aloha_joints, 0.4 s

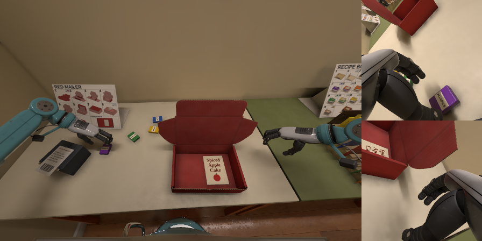R joints -10 70 11 110 96 -59 -43, 398 -381 118, 4 5 -100, 64 77 7, 59, tips 15 10 124, 21 84 125, 4 84 125. L joints 40 56 -32 78 99 -85 -86, 450 369 72, 4 -1 -100, 1 100 -1, 63, tips 16 -8 125, 21 -86 126, 4 -86 125. Torso joints 332. Base. Head 0 48. Camera 138 0 566, 67 0 -74, 0 -100 0
[0.703, 0.982, -0.559, 1.365, 1.729, -1.487, -1.497, 0.66, 0.016, -0.008, 0.125, 0.021, -0.086, 0.126, 0.004, -0.086, 0.125, -0.172, 1.218, 0.198, 1.917, 1.675, -1.032, -0.743, 0.62, 0.015, 0.010, 0.124, 0.021, 0.084, 0.125, 0.004, 0.084, 0.125, 0.332, 0.000, 0.000, 0.000, -0.001, 0.837]

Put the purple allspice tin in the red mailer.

[0.695, 0.962, -0.566, 1.332, 1.716, -1.474, -1.526, 0.66, 0.015, -0.008, 0.125, 0.021, -0.087, 0.126, 0.004, -0.086, 0.125, -0.170, 1.218, 0.196, 1.916, 1.675, -1.031, -0.743, 0.62, 0.015, 0.009, 0.124, 0.021, 0.084, 0.125, 0.004, 0.084, 0.125, 0.332, 0.000, 0.000, 0.000, -0.003, 0.839]
